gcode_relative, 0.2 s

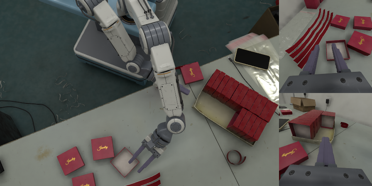R 529 535 73, 6 97 -22, 100 -6 0, 0. L 882 455 80, 76 -31 -57, -37 -93 0, 37. Camera 884 481 1096, -26 -12 -96, -38 92 -1

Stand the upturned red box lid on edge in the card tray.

T1 G91 G1 X0.1 Y0.1 Z-3.3
T2 G91 G1 X0.0 Y0.0 Z-2.1
